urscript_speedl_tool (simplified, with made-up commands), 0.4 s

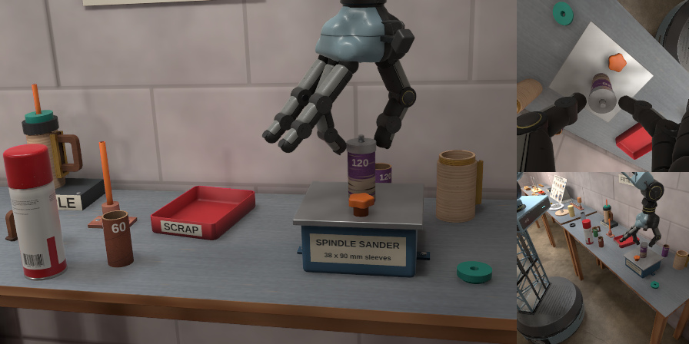R 127 245 910, -4 100 -2, -93 -4 -36, 46, tips 0 -36 176, 30 122 159, 0 33 178, -30 120 161. Base. Camera 424, -2 30 95, 100 6 0

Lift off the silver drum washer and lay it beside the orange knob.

speedl(in_tool([0.000, 0.000, 0.000, 0.00, 0.00, 0.00]), a=5)
rq_move(218)
set_thumb([0.000, 0.015, 0.000])
set_index([0.000, 0.000, 0.000])
set_middle([0.000, -0.018, 0.000])
set_ring([0.000, 0.000, 0.000])
set_base([0.000, 0.000, 0.000])
